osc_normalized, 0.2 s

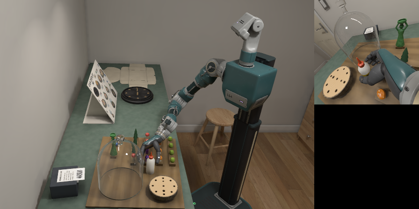R 578 -71 74, 45 69 -56, 84 -55 0, 52, tips 15 13 124, 21 81 126, 4 81 125, -12 81 122, -28 83 109. Base. Camera 1236 729 965, -57 -67 -49, -78 62 6

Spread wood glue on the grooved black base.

[0.000, 0.000, 0.000, 0.000, 0.000, 0.000, 0.10, 0.000, 0.033, 0.000, 0.000, -0.030, 0.000, 0.000, -0.030, 0.000, 0.000, -0.030, 0.000, 0.000, -0.035, 0.000, 0.000, 0.000, 0.000]
